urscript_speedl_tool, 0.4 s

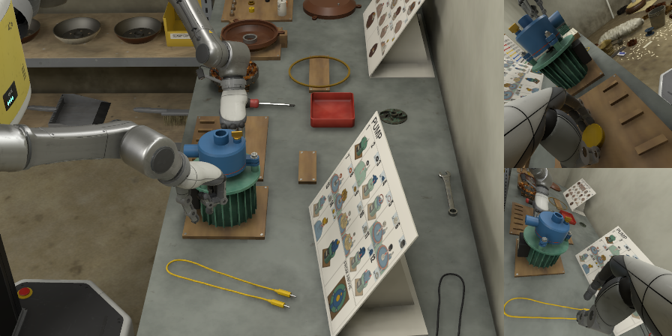R -140 1021 1252, 0 100 0, 75 0 66, 9, tips 16 32 134, 17 69 136, 7 47 81, -11 44 71. L -107 1230 1778, 0 100 1, -3 -1 100, 33, tips 15 -26 134, 26 -77 135, 7 -75 135, -11 -44 68. Base. Camera 1246, -2 59 81, 100 4 0

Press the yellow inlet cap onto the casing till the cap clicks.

speedl(in_tool([0.000, 0.000, 0.000, 0.00, 0.00, 0.00]), a=5) # right
rq_move(232) # right
set_thumb([0.000, 0.000, 0.000]) # right
set_index([0.000, 0.000, 0.000]) # right
set_middle([0.000, 0.000, 0.000]) # right
set_ring([0.000, 0.000, 0.000]) # right
speedl(in_tool([0.000, 0.000, 0.000, 0.00, 0.00, 0.00]), a=5) # left
rq_move(213) # left
set_thumb([0.000, -0.004, -0.002]) # left
set_index([-0.002, 0.006, 0.000]) # left
set_middle([-0.002, 0.004, -0.001]) # left
set_ring([0.000, -0.001, -0.012]) # left
set_base([0.000, 0.000, 0.000])
